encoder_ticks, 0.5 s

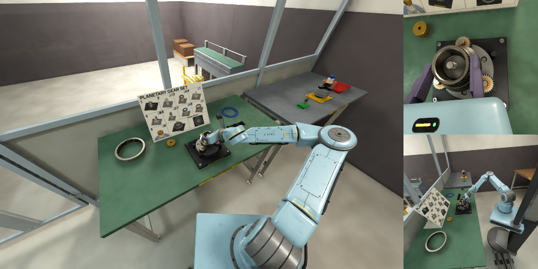R joints 48 73 87 131 61 -51 84, 556 142 134, 64 52 -57, 63 -77 0, 58. Torso joints 544. Base. Head 2 46. Camera 21 187 673, 70 2 -72, 3 -100 0
2599,2884,3037,3541,2744,1473,3003,58,544,0,0,2048,2066,2570

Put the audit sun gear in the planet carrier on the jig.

2597,2913,3022,3544,2715,1471,3011,49,544,0,0,2048,2066,2570
